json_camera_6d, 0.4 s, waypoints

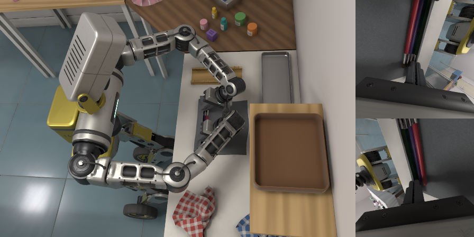R 98 79 1294, -48 34 81, 87 30 39, 2. L 114 -46 1356, -48 34 81, -87 -30 -39, 2. Base. Camera 1222, -17 -45 -88
{"right": {"position": [0.098, 0.079, 1.294], "rotation": [0.108, -0.891, 0.440, 0.868, 0.300, 0.394], "gripper": 0.002}, "left": {"position": [0.114, -0.046, 1.356], "rotation": [-0.105, 0.890, -0.443, -0.869, -0.299, -0.394], "gripper": 0.002}, "base": [0.000, 0.000, 0.000]}

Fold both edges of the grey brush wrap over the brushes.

{"right": {"position": [0.102, 0.080, 1.295], "rotation": [0.108, -0.892, 0.438, 0.847, 0.313, 0.430], "gripper": 0.001}, "left": {"position": [0.119, -0.045, 1.357], "rotation": [-0.103, 0.892, -0.440, -0.845, -0.312, -0.434], "gripper": 0.002}, "base": [0.000, 0.000, 0.000]}
